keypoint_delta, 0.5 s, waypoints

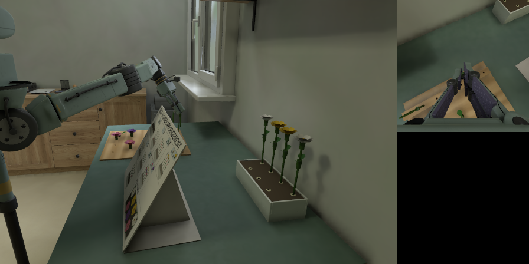R -82 277 1207, 55 82 -16, -28 1 -96, 4. Base. Camera 465, 1 31 95, 100 -2 0

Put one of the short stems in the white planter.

R645491368497501532510501539 B500500500
